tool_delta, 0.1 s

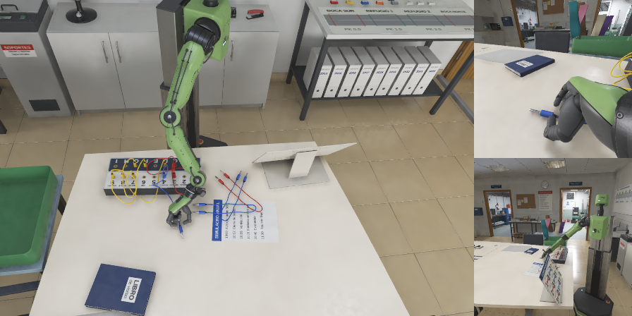R -136 1341 699, 14 82 -55, -95 -4 -30, 13, tips 17 27 106, 17 67 108, 6 43 74, -10 41 66. Base. Camera 1358, 6 77 63, 100 -8 0

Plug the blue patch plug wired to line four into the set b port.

R502500509501499501501t500500500i500500500m500500500r500500500 B500500500
